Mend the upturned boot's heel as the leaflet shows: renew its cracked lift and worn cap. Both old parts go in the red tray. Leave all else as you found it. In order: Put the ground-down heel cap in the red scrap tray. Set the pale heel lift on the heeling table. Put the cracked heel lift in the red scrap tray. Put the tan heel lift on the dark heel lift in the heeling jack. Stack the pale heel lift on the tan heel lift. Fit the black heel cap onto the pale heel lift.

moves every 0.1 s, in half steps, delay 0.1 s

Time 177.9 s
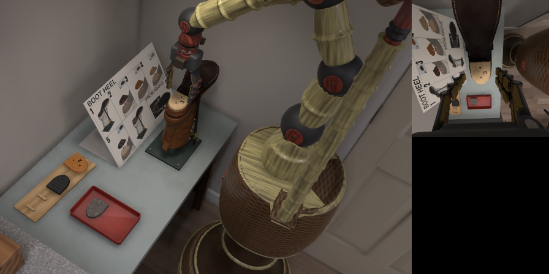C549 R521761515500600500587500451080e589623471

hold
hold
hold
R500508500
R502520500
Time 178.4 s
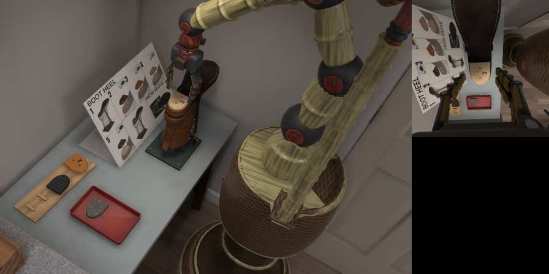C549 R521761515500600500587500451080e588624471

R502530500
R502532502
R502526502
R504516500
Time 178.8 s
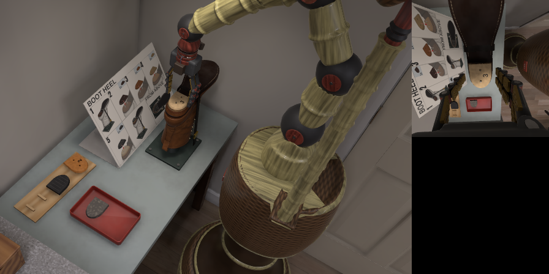C549 R521768515500600500587500451080e584626474

hold
hold
hold
R502498500500500500460
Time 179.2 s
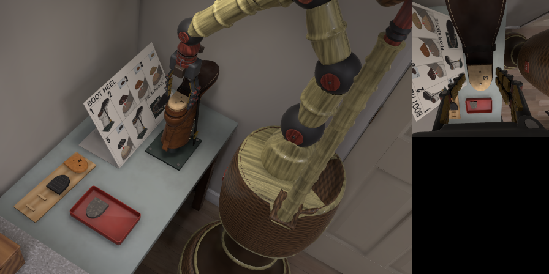C549 R521769515500600500587500451080e584626474

R502498500500500500460
R502498500500500500460
hold
R502498500500500500460
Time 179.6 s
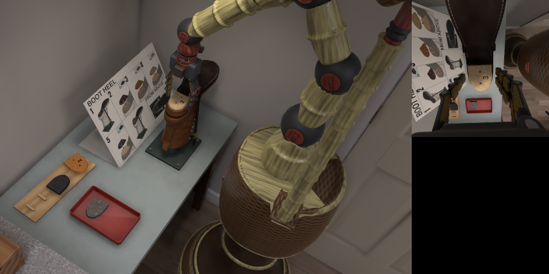C549 R521769515500600500587500451074e584626474

R502498500500500500460
R502496500500500500460
R502496500500500500490
R502498502500500500490
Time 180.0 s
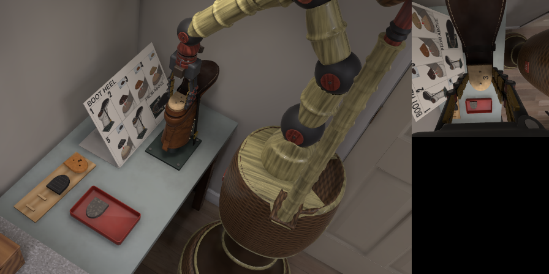C549 R521769515500600500587500451062e584626474

R502498502500500500490
hold
hold
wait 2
R502486500
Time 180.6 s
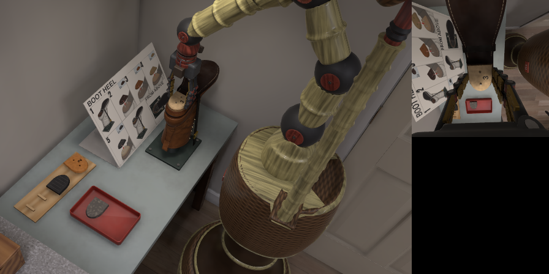C549 R521769515500600500587500451061e584626474

R502474498
R499458494
R496452484
R482458466
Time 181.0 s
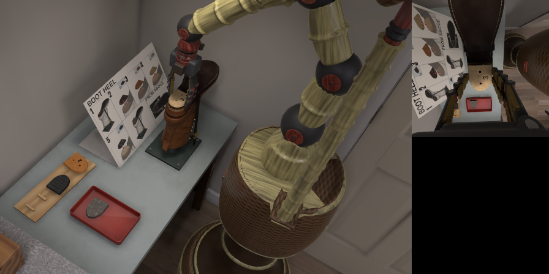C549 R520764514500600500587500450061e588624471

R470478443
R456504420
R448524407
R448550407
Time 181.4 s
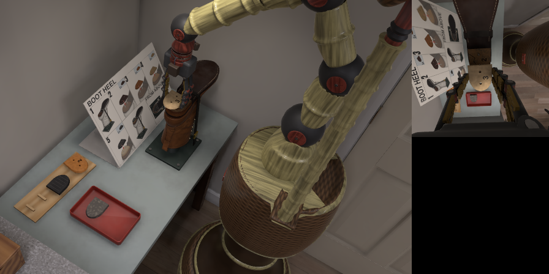C549 R513761501501600501587500450061e585624468

R455570416
R465592433
R475604448
R480614460
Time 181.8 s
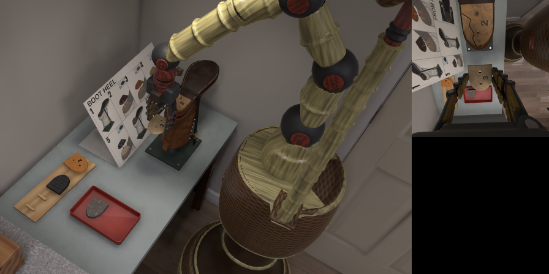C549 R503777485501600501587499451061e569631467

R482616466
R484618465
R484616465
R485616467e405578495
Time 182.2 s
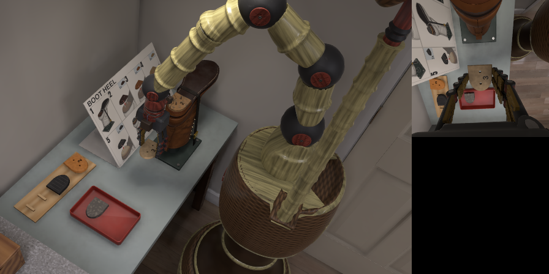C549 R499802477501600500587499451061e550644467

R485616467e407582493
R485612471
R488604477500500502500
R495584486
